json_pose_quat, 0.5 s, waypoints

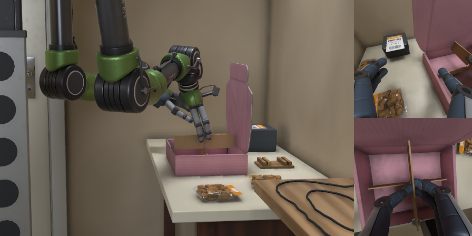R 455 87 88, 23 -24 -94, -25 -95 18, 0, tips 0 -7 145, 12 8 146, -12 7 146. L 494 269 128, 78 -38 -50, -51 -85 -15, 107, tips 0 63 146, 12 -61 147, -12 -61 147. Base. Camera -194 -1339 366, 36 92 -14, 93 -37 1
{"right": {"position": [0.455, 0.087, 0.088], "rotation": [0.107, 0.979, -0.114, 0.131], "gripper": 0.000, "thumb": [0.000, -0.007, 0.145], "index": [0.012, 0.008, 0.146], "middle": [-0.012, 0.007, 0.146]}, "left": {"position": [0.494, 0.269, 0.128], "rotation": [0.071, 0.823, -0.266, 0.496], "gripper": 0.107, "thumb": [0.000, 0.063, 0.146], "index": [0.012, -0.061, 0.147], "middle": [-0.012, -0.061, 0.147]}, "base": [0.000, 0.000, 0.000]}

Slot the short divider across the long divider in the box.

{"right": {"position": [0.456, 0.085, 0.070], "rotation": [0.100, 0.979, -0.116, 0.132], "thumb": [0.000, 0.015, 0.132], "index": [0.012, -0.010, 0.138], "middle": [-0.012, -0.012, 0.137]}, "left": {"position": [0.493, 0.269, 0.128], "gripper": 0.108, "index": [0.012, -0.062, 0.147], "middle": [-0.012, -0.062, 0.147]}}
